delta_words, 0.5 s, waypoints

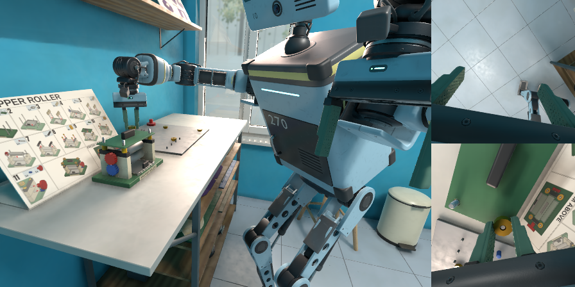R -304 221 831, 0 100 1, -92 0 -40, 25. L 190 103 265, -14 98 -16, -42 8 90, 110. Base. Camera 370, 1 32 95, 100 -4 0

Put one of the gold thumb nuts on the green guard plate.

R right 1 down 1 cw 63 tipleft 1 close 25 L right 0 tipaway 0 B500500500
